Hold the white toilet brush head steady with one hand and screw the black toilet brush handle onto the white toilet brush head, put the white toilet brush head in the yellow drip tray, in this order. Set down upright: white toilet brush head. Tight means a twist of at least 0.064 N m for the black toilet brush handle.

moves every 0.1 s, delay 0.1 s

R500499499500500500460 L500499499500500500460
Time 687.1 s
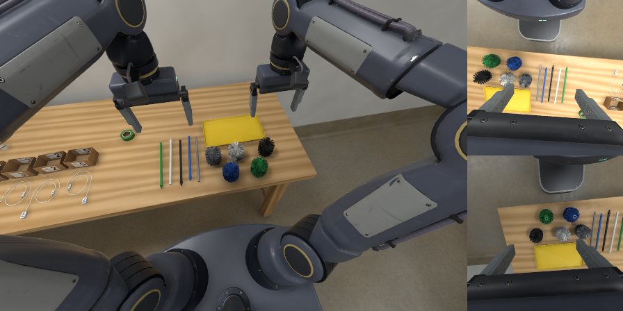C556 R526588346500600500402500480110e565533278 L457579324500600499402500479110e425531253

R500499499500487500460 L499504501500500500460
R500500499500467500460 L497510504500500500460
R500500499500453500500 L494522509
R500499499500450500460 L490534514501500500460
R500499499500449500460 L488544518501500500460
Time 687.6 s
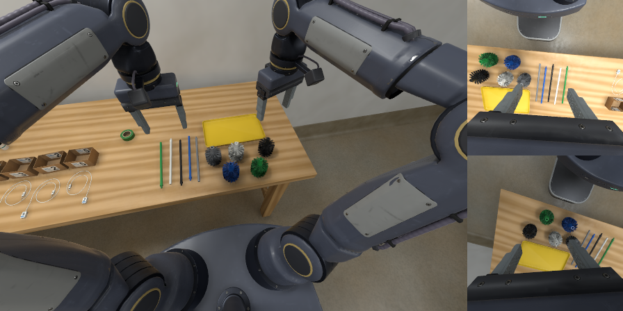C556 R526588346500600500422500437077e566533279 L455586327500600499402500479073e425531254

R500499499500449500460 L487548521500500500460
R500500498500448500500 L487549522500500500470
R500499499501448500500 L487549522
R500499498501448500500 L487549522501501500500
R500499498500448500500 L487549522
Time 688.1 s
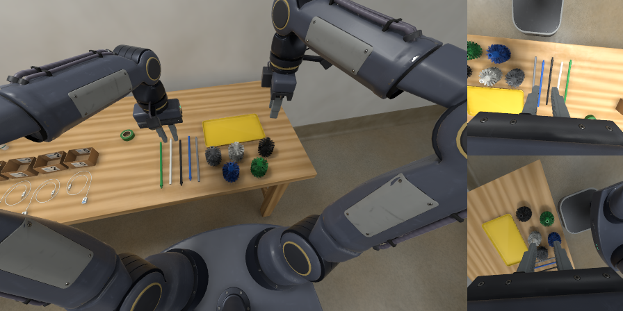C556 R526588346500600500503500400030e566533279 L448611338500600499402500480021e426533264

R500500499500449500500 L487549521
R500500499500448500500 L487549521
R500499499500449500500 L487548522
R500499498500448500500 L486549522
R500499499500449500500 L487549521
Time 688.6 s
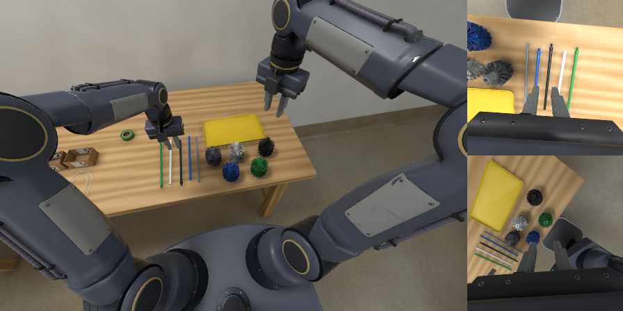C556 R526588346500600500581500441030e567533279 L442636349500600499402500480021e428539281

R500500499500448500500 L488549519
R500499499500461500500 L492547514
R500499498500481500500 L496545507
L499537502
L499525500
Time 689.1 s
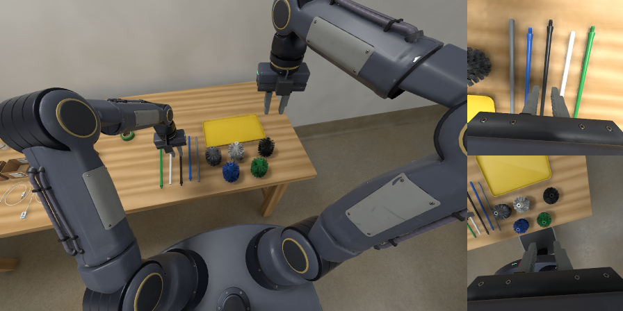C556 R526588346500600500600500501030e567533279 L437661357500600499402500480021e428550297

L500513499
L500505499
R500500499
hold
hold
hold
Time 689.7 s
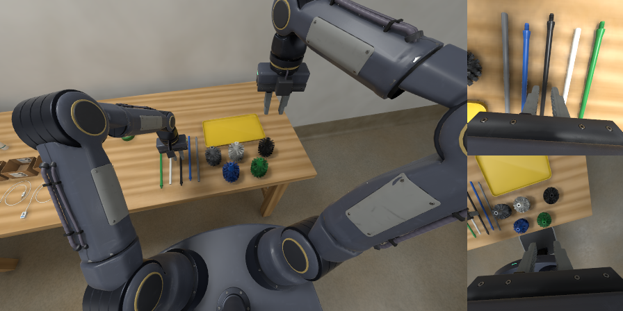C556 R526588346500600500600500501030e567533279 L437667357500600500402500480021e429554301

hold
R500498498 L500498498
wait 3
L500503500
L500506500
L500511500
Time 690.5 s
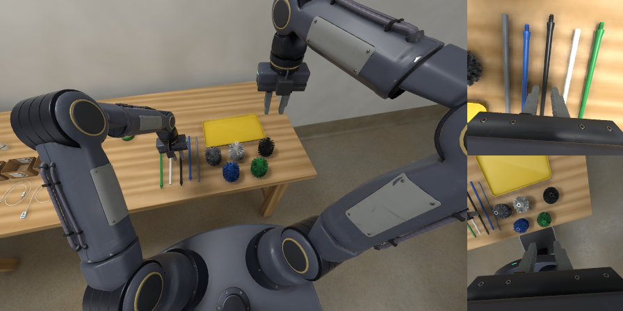C556 R526587346500600500600500501030e567533279 L437667357500600500402500480021e429554301

L500513500
R500500498 L500512499
L500509499
hold
hold
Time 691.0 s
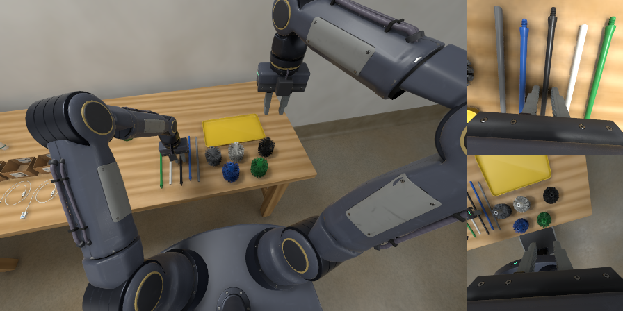C556 R526588345500600500600500501030e567533279 L437673357500600500402500480021e429557304

hold
L500499499500500500479
hold
hold
hold
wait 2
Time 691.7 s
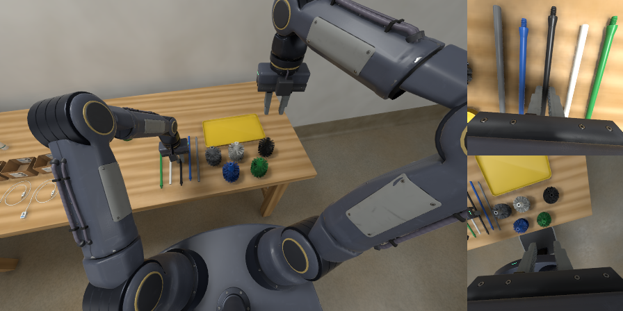C556 R526588345500600500600500501030e567533279 L437673357500600500402500480009e429557304

hold
hold
R495500500499500501500 L500491499
R490501502 L500481499501501500500
R486503504497499502500 L502472499504502499500
R482504505496499502500 L504470498507504499500
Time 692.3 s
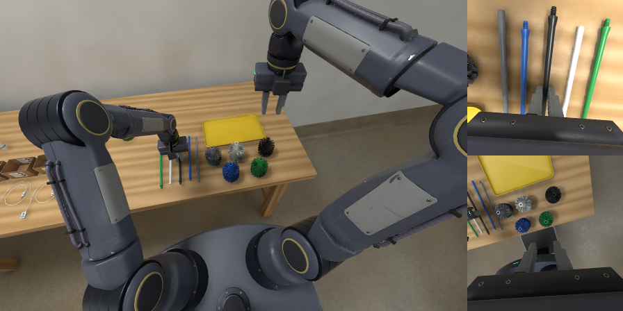C556 R523588346499600499600501501030e566533280 L437668357500600501402500481009e429555302

R477505507495499503500 L508473497511507498500
R472505508494499504500 L511480496514509498500
R470507509493499505500 L511483496516510498500
R468507509493498505500 L512483496517510497500
R467507510493498504500 L512482495517510497500
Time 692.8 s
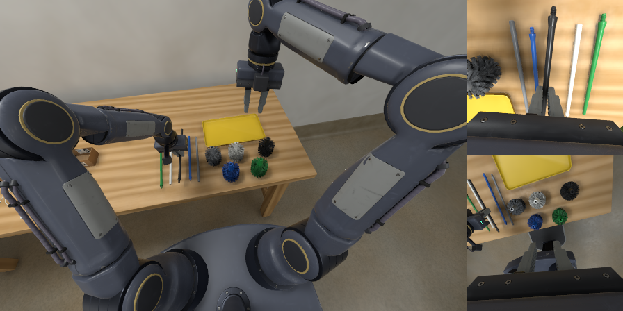C556 R510591351493599487600507502030e560535292 L442657356505597523400506495009e427545290

R466507510493499504500 L512482495517510497500
R467507510493499505500 L512482495517510497500
R467507510493499505500 L513482495517510497500
R467507510493498505500 L513482495517510497500
R468507510493498505500 L513482495517510497500
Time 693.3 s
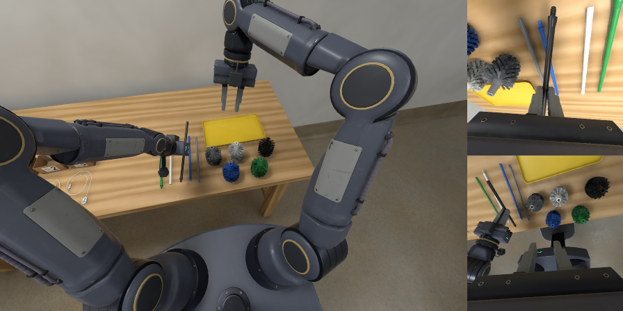C556 R493595356486596474599515503030e550541307 L448648354516586549402509516009e423539277

R468507510493499505500 L512482495517510497500
R468507510493499504500 L513481494517510497500
R469506509494499504500 L513481494517510498500
R471506508494499504500 L513481494517510498500
R475505507494499504500 L513482494516510497500
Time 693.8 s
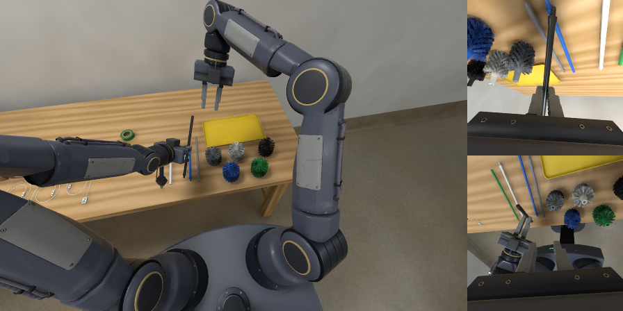C556 R477599362480590462597523504030e538551321 L455639352530566569407505535009e420536269

R480504506495499503500 L512483494515509497500
R485503504497499503500 L509487495512507498500
R489502502498500502500 L507491495508504499500
R495501501499500501500
hold
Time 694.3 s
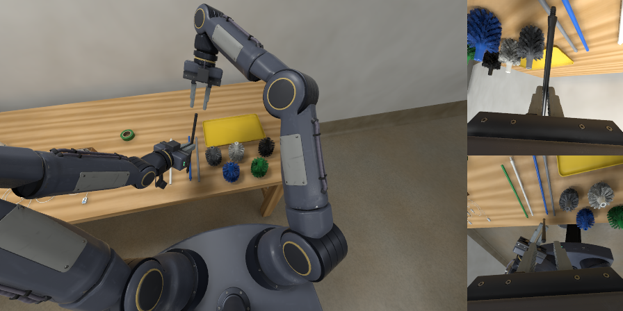C556 R468601365476587456596528503030e528560328 L459632349541550576412500547009e417537267

hold
R501499499
hold
hold
R501499499
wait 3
R498507494
R495516489
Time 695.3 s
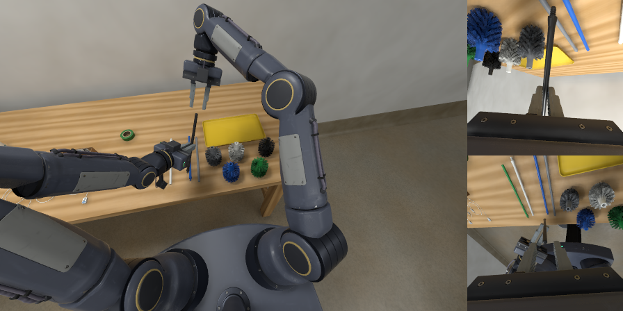C556 R468601365476586456596528503030e527561328 L459632349540550576412500547009e417537267

R493525484e505492495
R491529483
R491530482
R492529484
R495521488
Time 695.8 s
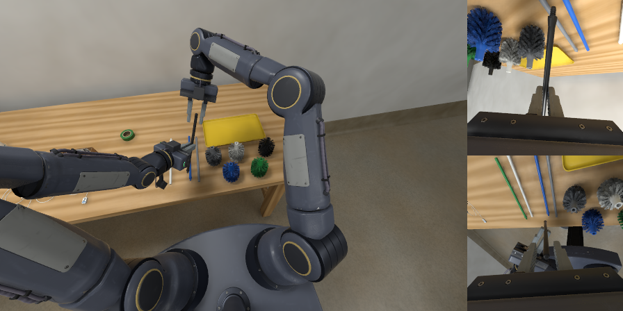C556 R464613358477586455596528503030e530558326 L459632349541550576412500547009e417537267

R497514492
R499505496
hold
hold
R501499499500500500470
hold
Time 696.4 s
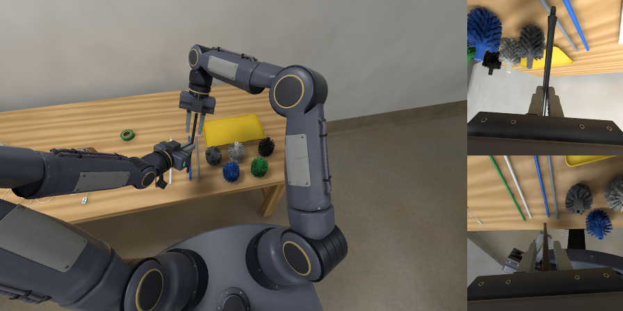C556 R462620354476586456596528503030e531557326 L459632349540550576412500547009e417536267

hold
hold
hold
L501499499501501500500
L501499499501501500515
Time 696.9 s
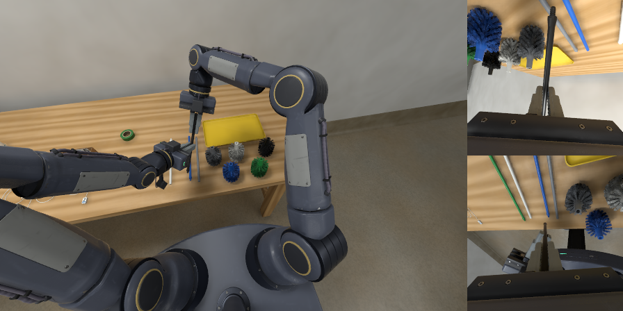C556 R462620354477586455596528503009e531557326 L459632349540550576412500547009e417537267

L501499499501500500513
L501499499500500500500
hold
R501499499 L500499499500500500518
R506495500502499500500 L500497496500501501500
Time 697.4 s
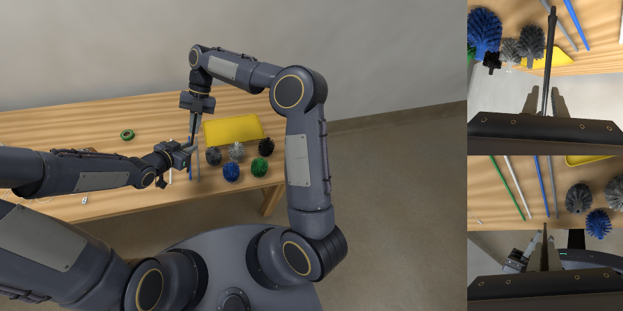C556 R462620354477586455596528503009e531557326 L459632349541550576412500547022e417537267

R513489501505497499500 L502496493
R523478503509495497500 L513499496498504502500
R532470505512493496500 L526504502495508504500
R540466507514491495500 L538508508493511506500
R543467508515490494500 L543510510492512506500
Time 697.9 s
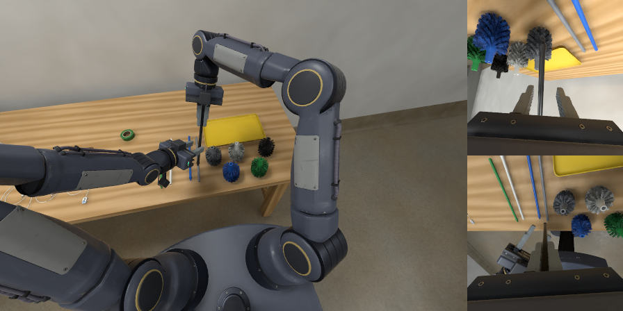C556 R472610357483593466596523514009e535551321 L466633349544555571416499554040e418536267

R543471508515490494500 L545511511492512506500
R542476508515491494500 L542511511493511506500
R542482508515491494500 L540510510494511505500
R539485507515491495500 L536509508494510505500
R528490505511493496500 L525506506495507504500
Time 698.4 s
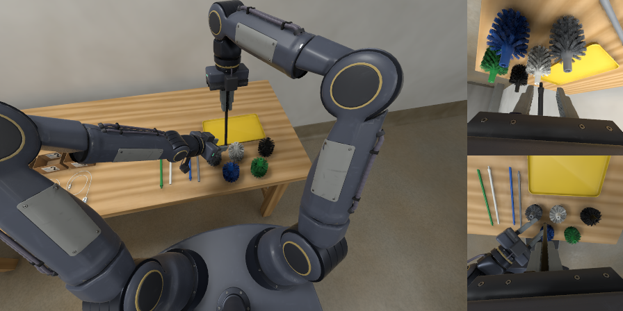C556 R494598361496600491594507534009e546541308 L487638355551568553429499570040e420542282

R519493503507496497500 L518504504497505502500
R509497501503498498500 L509501502499503501500
hold
L500499499500500500500
hold
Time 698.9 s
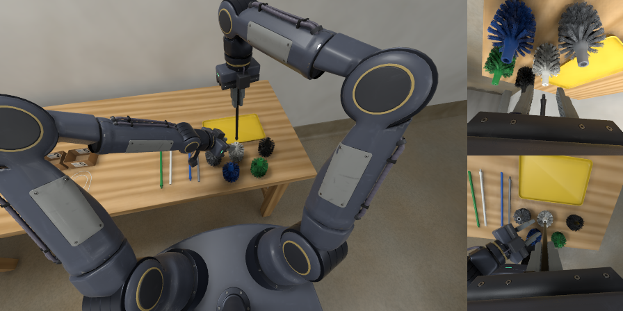C556 R501596363500600500592500540009e551539303 L494640357552572546433500575040e418548290

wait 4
R499500499
hold
hold
hold
L504504502
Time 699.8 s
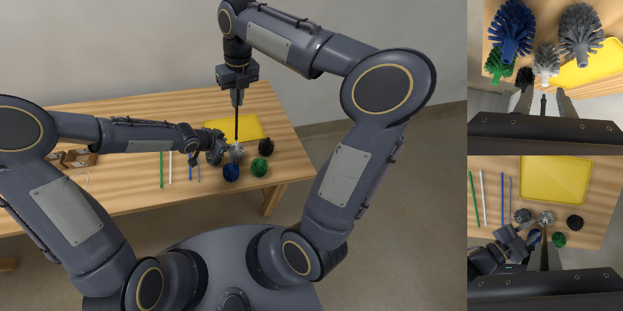C556 R500596363500600500592500540009e551539303 L494640357552572546433500574040e418548290

R500501499 L508510506
R501503500 L513516509
R501505500 L514519511
R501506500 L513517511
R500506499 L511514509
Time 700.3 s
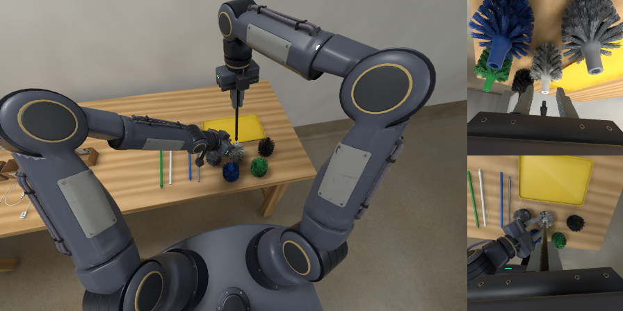C556 R500598363500600500592500540009e551539303 L499647361552572546433500574040e425550296

R500505499 L508510506
L505506503
R500500499
hold
L500499499
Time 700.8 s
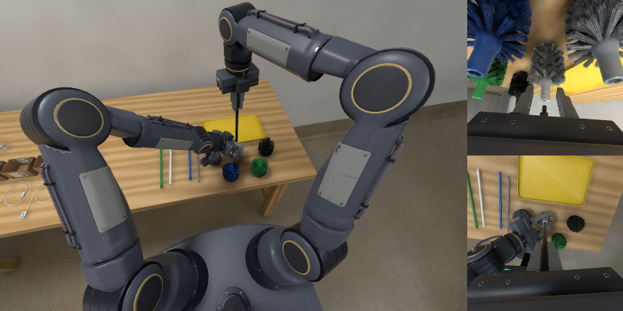C556 R501600363500600500592500540009e551539304 L502651364552572546433500574040e431552300

L500499499500500500460
hold
hold
hold
hold
hold
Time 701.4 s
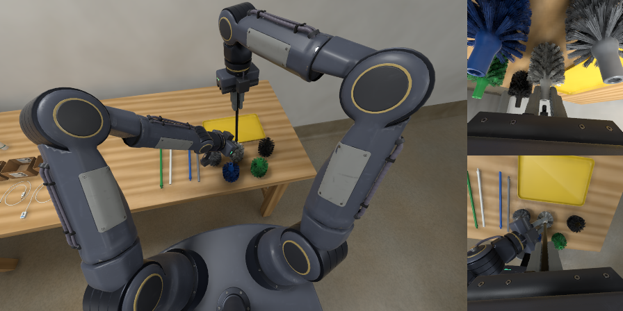C556 R501600363500600500592500540009e551539304 L502651364552572546433500574015e431552300

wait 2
R500502499
R499504499
R499506499
R500506498
R500505498
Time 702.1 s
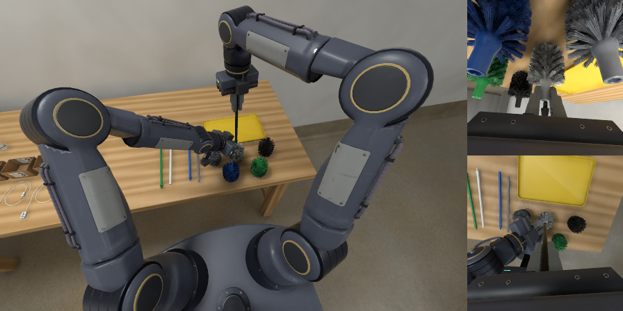C556 R500602363500600500592500540009e551539304 L502651364552572546433500574015e431552300

R500503499501504500500
R500502499500523500500
R500502499500544500500
R499502499500556500500
R499502499500559500500e490496494
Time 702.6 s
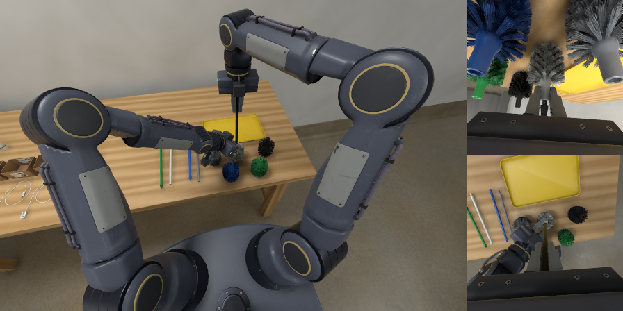C556 R501602363500600500600500500009e551539303 L502651364552572546433500574015e431552300

R500502499500560500500
R500502498500560500500
R500502498500560500500
R500502498500560500500
R499502499500560500500
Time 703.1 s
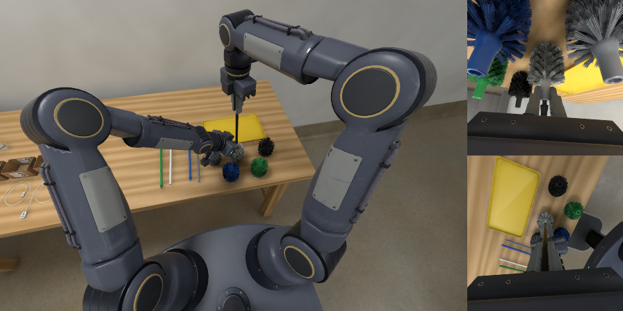C556 R501602363500600500550500413009e547537300 L502651364552572546433500574015e431552300

R499502499500559500500
R500502499500559501500
R500502498500560501500
R499502498500559500500
R499502499500559500500
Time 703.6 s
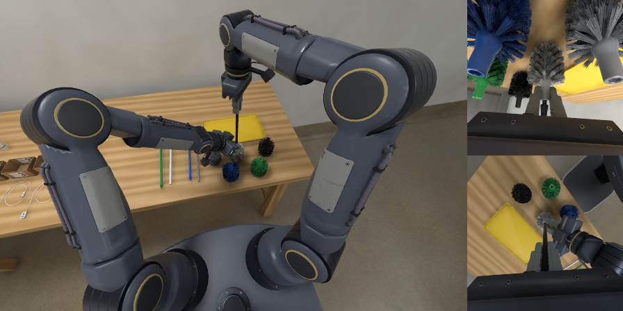C556 R501603363500600500450500413009e543535298 L502651364551572546433500575015e431552300

R499502499500560500500e488498494
R500502499500559501500
R500502498500560500500
R500502498500559500500
R499502498500560500500
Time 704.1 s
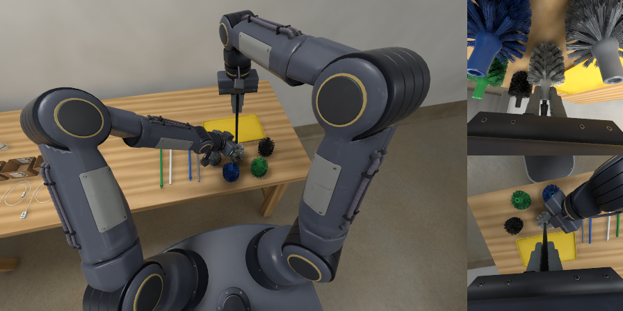C556 R501603363500600500400500500009e538534295 L502651364552572546433500574015e431552300

R499502498500560500500
R499502499500560500500
R500502498500560500500e484500494
R500502498500560500500
R499501498500559500500
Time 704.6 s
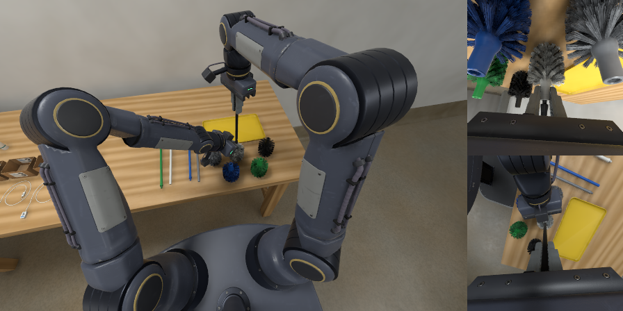C556 R501603363500600500450500586009e532534292 L502651364552572546433500574015e431552300

R499501498500560500500
R500501498500559500500
R500501498500559500500
R500501499500557500500
R499501499500537500500
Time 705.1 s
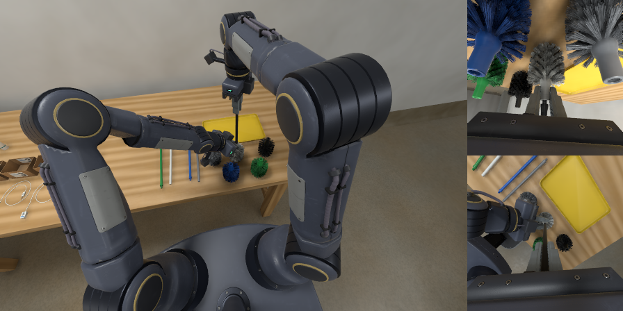C556 R501603363500600500550500587009e524534289 L502651364552572546433500574015e431552300

hold
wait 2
R500501498500500500515
R500501498500500500510
hold
hold
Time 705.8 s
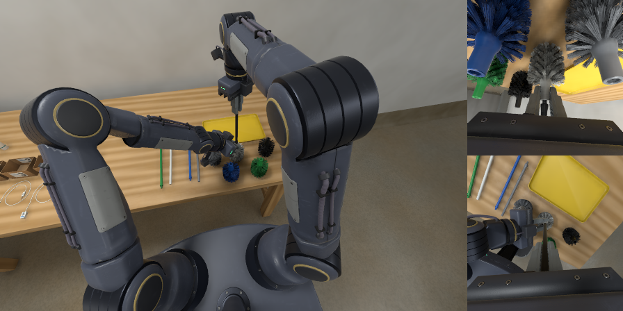C556 R500603363500600500567500574009e521535288 L502651364552572546433500574015e431552300

R500501499
hold
R500499499500497500500
R500499499500477500500
R500499499500456500500
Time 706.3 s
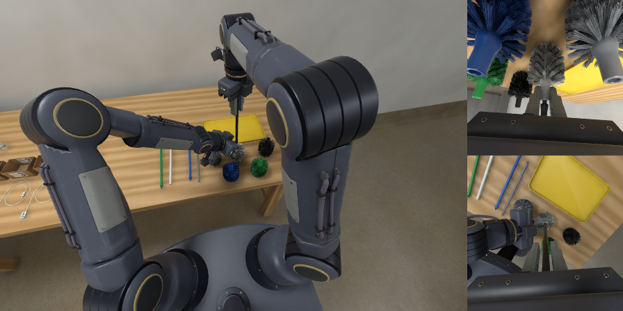C556 R500603363500600500566500575019e521535288 L502651364552572546433500574015e431552300

R500499499500443501500
R501499499500442501500
R501500498500440500500
R500500498500442500500e510500505
R500499499500441500500
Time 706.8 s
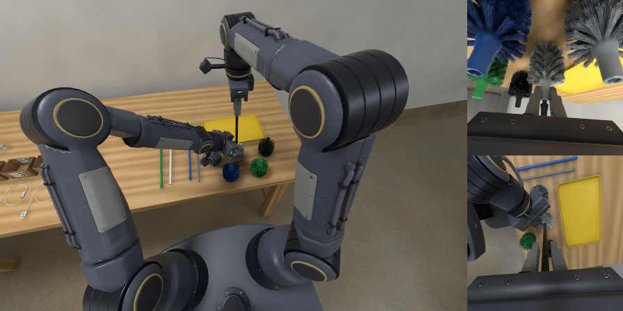C556 R501603363500600500481500598019e529534291 L502651364552572546433500574015e431552300

R500499499500441500500
R500499499500441500500
R500499499500441500500
R500499499500440500500
R500500499500441500500
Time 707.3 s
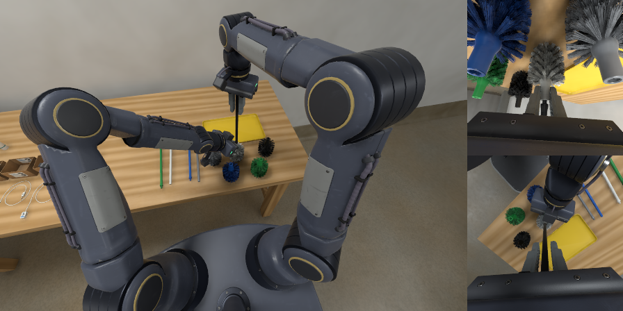C556 R500603363500600500405500532019e535534293 L502651364552572546433500574015e431552300

R500500498500441500500
R500499498500442500500
R500499499500441500500
R500499499500441500500
R500499499500441500500
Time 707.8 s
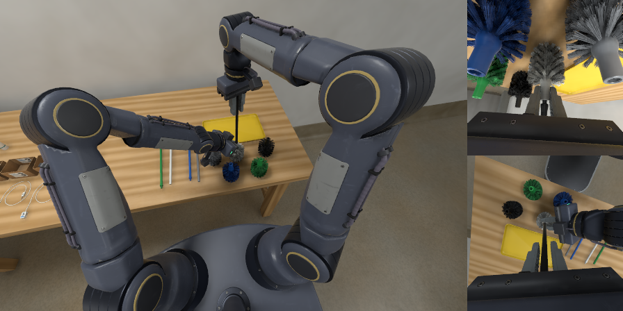C556 R500603363500600500425500434019e541535297 L502651364552572546433500574015e431552300

R500499499500441500500
R500500499500441500500
R500500499500441500500e505502504
R500500498500441500500
R500499498500442500500
